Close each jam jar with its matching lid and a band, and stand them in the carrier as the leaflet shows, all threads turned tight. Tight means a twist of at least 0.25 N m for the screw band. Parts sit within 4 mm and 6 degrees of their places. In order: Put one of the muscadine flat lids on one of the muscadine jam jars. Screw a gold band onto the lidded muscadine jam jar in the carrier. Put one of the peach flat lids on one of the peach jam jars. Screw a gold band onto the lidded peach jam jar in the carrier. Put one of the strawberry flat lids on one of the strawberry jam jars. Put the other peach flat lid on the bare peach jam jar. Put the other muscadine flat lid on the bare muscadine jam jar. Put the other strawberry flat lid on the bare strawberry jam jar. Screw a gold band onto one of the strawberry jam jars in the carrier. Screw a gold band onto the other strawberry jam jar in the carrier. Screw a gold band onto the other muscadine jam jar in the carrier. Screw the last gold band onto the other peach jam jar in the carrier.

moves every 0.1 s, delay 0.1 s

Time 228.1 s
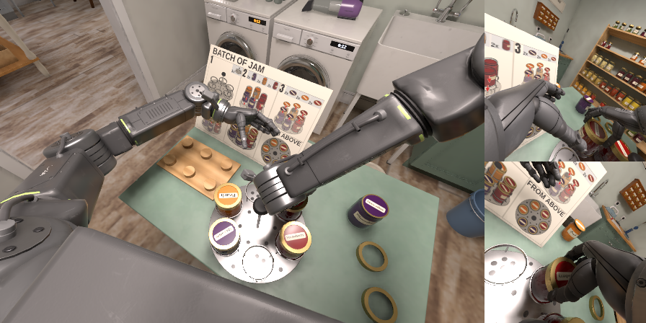C556 R530622304503600497568500573064t513503605i518578606m504581606r490579603l477575592e566525288 L511602337548535420414501449080t512510603i518411604m503411605r489410602l477415587e417585308

hold
hold
hold
hold
hold
hold
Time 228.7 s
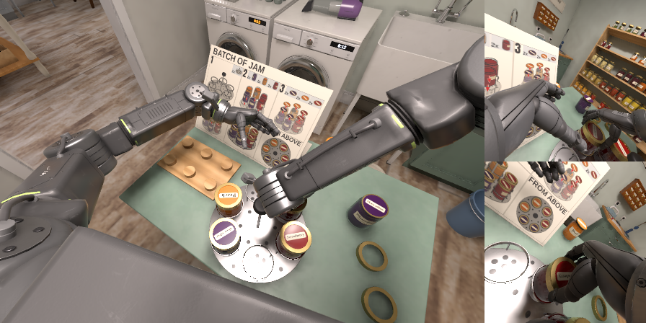C555 R530623305503600497568500573064t513503605i518578606m504581606r490579603l477575592e567528289 L511602337548535420414501449080t512510603i518411604m503411605r489410602l477415587e418585308

Rt500534495i499483500m500488499r502494500e498498500
R501500498t499512500i500494500m500496500r501498500l500501500
Rt500499500i500501500m500501500r500501500e495494499
Rt500499500i500501500m500501500r500501500
Rt500499500i500502500m500502500r500502500l500502499
R501499498500499500500t500499500i500502500m500502500r500503500l500503499
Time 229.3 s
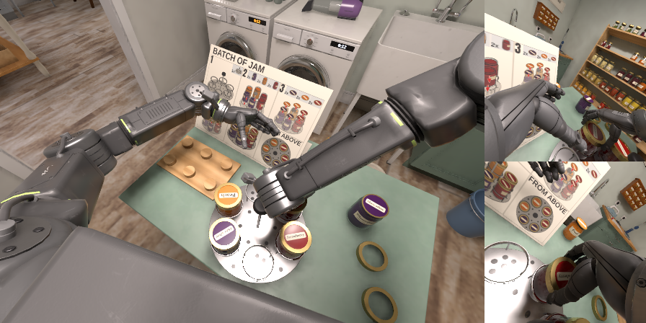C556 R530623304503600497569500573069t513500604i518580605m504583605r490580602l477576591e566527289 L511602337548535420414501449080t512510603i518411604m503411605r489410602l477415587e417585308

Rt500494500i499503501m500506501r500506500l500507497
R501497499500500500500t500487498i500508499m500506500r500508500l499510495
R501489499t500490499l500508496
R501479499500499501500r500504500e502479492
R504472497500490501500i500502499l500504498e509469486
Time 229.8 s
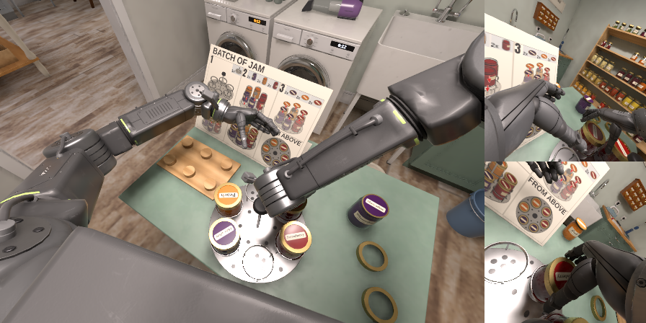C556 R530622304503600497568500573081t513489603i518587605m504589606r489589603l477585587e566526288 L511602337548535420414501449080t512510603i518411604m503411605r489410602l477415587e417585308

R509471494500480501500e520467481
R515476491500469501500t500501500e537474477
R519483489500460502500i500503499e553485474
R523490488500455502500e563493469
R524494486500453502500e574505463
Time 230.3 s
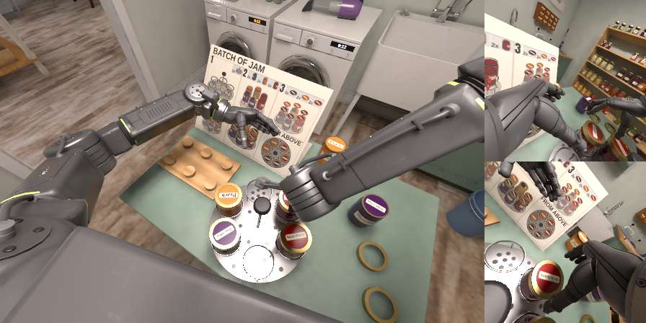C555 R535613302502600497541502591081t513490603i518586605m504589605r489590603l477588586e575516282 L511602337548535420414501449080t512510603i518411604m503411605r489410602l477415587e418585308

R525497485500452502500e582517453
R526499483500452501500e586527443
R529502483500452501500e582530434
R531503482500452501500e571527428
R533505482500453502500e554520430
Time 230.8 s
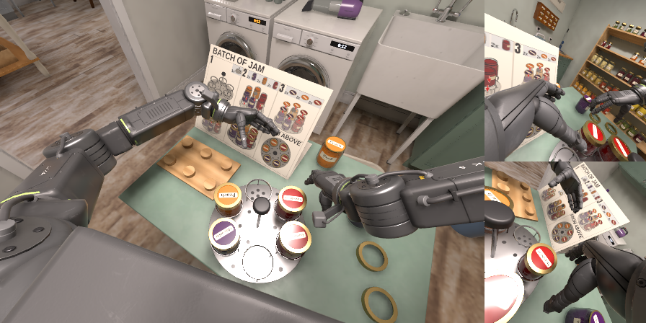C555 R544612297502600498480503598081t513490603i518588605m504589605r489590603l477588586e604521264 L511602337548535420414501449080t512510603i518411604m503411605r489410602l477415587e417585308

R533506482500454502500e544521432
R533506483500457502500e536524436
R533506483501460502500e528528442
R535507483501463502500e523529446
R541509480501464502500e518537446
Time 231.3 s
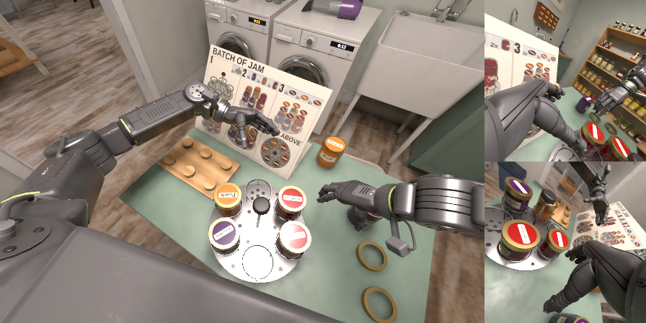C555 R557615290503600498429503570081t513490603i518588605m504589605r489590603l477588586e622530239 L511602337548535420414501449080t512510603i518411604m503411605r489410602l477415587e417585308

R548512476500465502500e515542444
R553517471500469503500e511545441
R558523467500476503500e506541443
R555529468e500534451
R548533472499496501500e498526462 Le500498501
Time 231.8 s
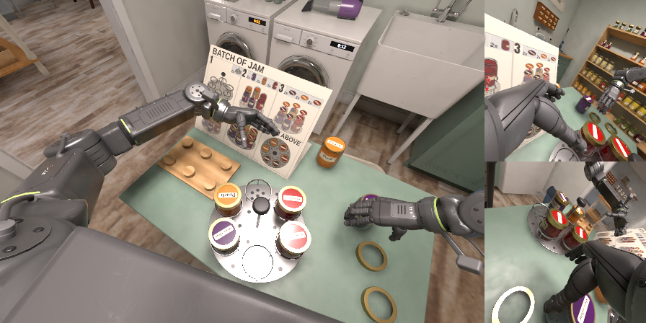C555 R578622280501600500407500536081t513490603i518588605m504589605r489590603l477588586e628548213 L511602337548535420414501449080t512510603i518411604m503411605r489410602l477415587e417585308

R534533479499502501500
R522530486499505500500
R512522492
R505513496
hold
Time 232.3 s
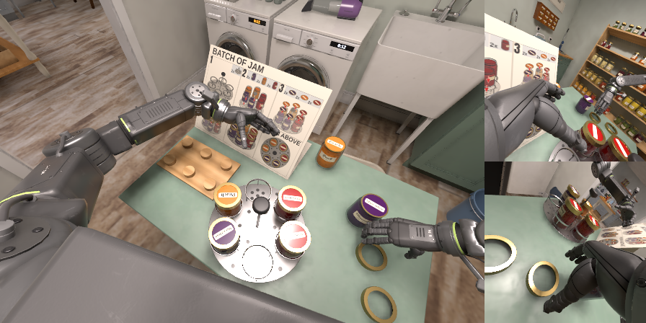C555 R587632275500600500408500538081t513490603i518588605m504589605r489590603l477588586e627552207 L511602337548535420414501449080t512510603i518411604m503411605r489410602l477415587e417584308

hold
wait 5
R498499500
hold
hold
hold
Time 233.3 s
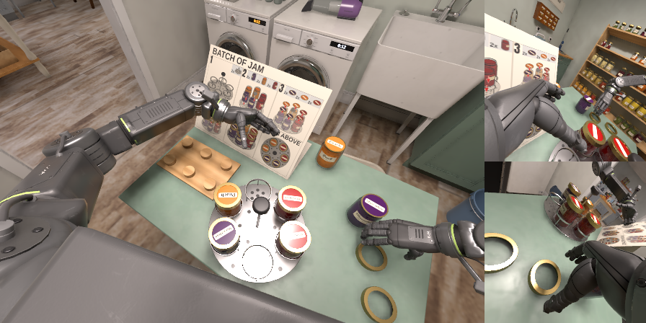C555 R587633275500600500408500538081t513490603i518588605m504589605r489590603l477588586e627553207 L511602337548535420414501449080t512510603i518411604m503411605r489410602l477415587e417584308

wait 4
R497505497t500502501i500499500m500497499r500497500l500498501
R494511495t500501501m500498500r500498500l500499501
R492519493
R492524493e499509508
R494525494
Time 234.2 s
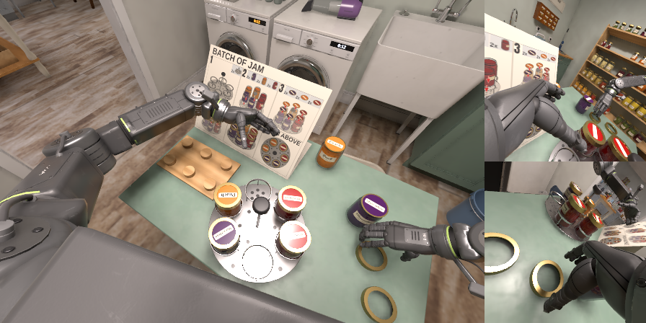C555 R586637274500600500408500538081t513491604i518584606m504588605r490588603l477586587e627554209 L511602337548535420414501449080t512510603i518411604m503411605r489410602l477415587e417584308

R495524496
R497520497i500504499
R498515498
hold
hold
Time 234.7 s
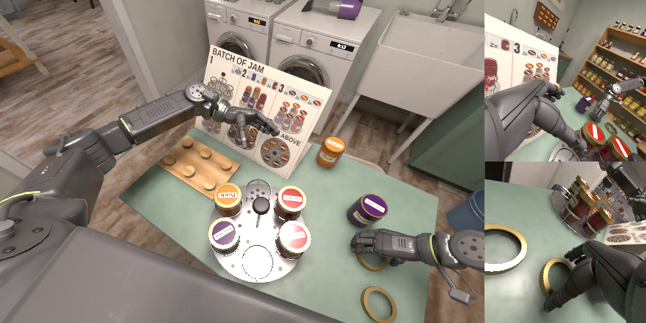C555 R584645273500600500408500538081t513491604i518586605m504588605r490588603l477586587e627556211 L511602337548535420414501449080t512510603i518411604m503411605r489410602l477415587e417584308

hold
hold
Rt500502501i500497501m500498500r500498500l500498501
Rt500504501i500495501m500495500r500496500l500496502
Rt500505501l500496502
Ri500497500m500495500r500496500l500495502
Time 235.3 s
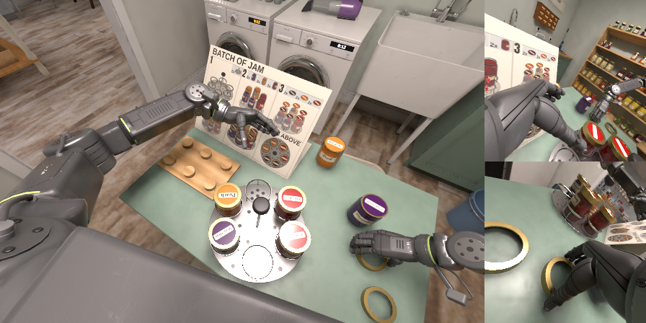C555 R584646273500600500408500538079t513493604i518583606m504585605r490585603l477582589e627557212 L511602337548535420414501449080t512510603i518411604m503411605r489410602l477415587e417584308

Ri500497499m500495500r500496500l500495502
Rm500495500r500496500l500495502
Rt500498500i500497500m499500500r500496500l499495501
Rt500496499i500495500r500496500l499495500
Ri500494500m500501500r500496500
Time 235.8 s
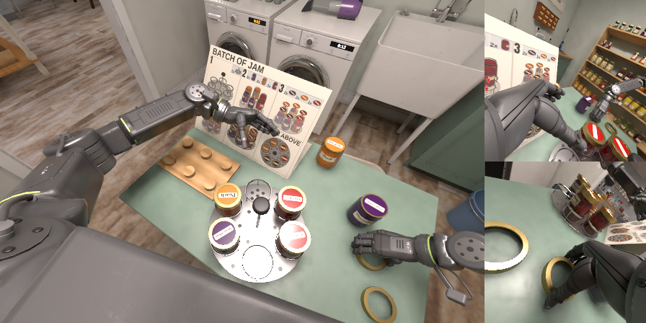C555 R584646273500600500408500538073t513494605i518579605m503580605r490579602l477573592e627557212 L511602337548535420414501449080t512510603i518411604m503411605r489410602l477415587e417584308

Rr500496500l500497500
R499500499i500495500r500496500l500495500
Rt500507502i500498500m500499500l500504500
Rt500515503i500495500m500497500r500498500l500506500
Rt500523503i500492500m500495500
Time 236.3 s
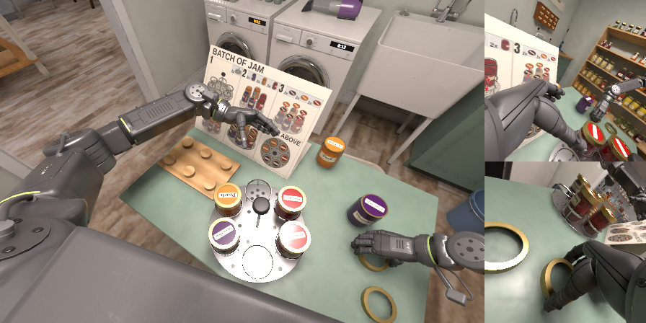C555 R584646273500600500408500538073t513492604i518574605m503581605r490574602l477570592e627557212 L511602337548535420414501449080t512510603i518411604m503411605r489410602l477415587e417584308

Ri500489500
Ri499485500m500496500r500497500l500499500
R499498500
R500489500
R500477500500499500500
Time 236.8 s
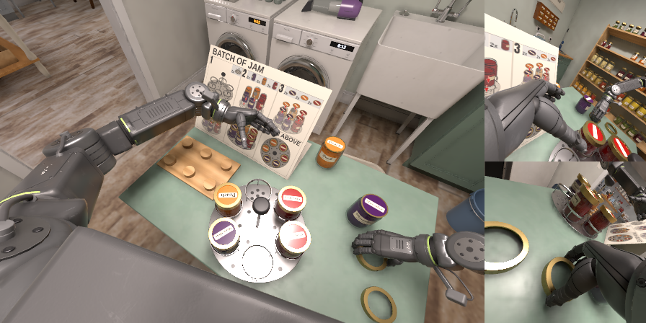C555 R584646273500600500408500538068t513497605i517576605m503578605r489574602l477573592e627557212 L511602337548535420414501449080t512510603i518411604m503411605r489410602l477415587e417584308

R500460501500496500500
R499446503500491500500
R499435511500482500500
R499430521500474500500
R499436534500465500500e504487545
